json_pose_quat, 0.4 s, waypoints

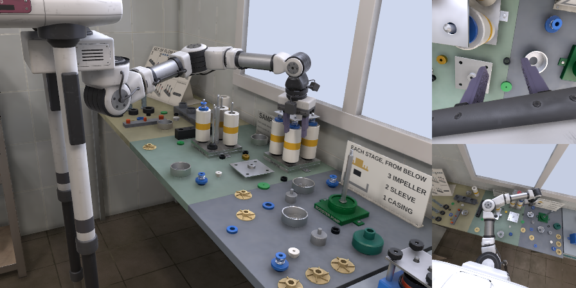R 798 -189 170, 15 5 -99, 35 -94 0, 53. Base. Camera -38 -1109 588, 47 80 -36, 87 -49 4
{"arm": {"position": [0.798, -0.189, 0.170], "rotation": [0.012, -0.981, -0.177, -0.077], "gripper": 0.053}, "base": [0.000, 0.000, 0.000]}

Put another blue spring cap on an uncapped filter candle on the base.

{"arm": {"position": [0.874, -0.300, 0.074], "rotation": [-0.008, -0.993, 0.042, -0.108]}}
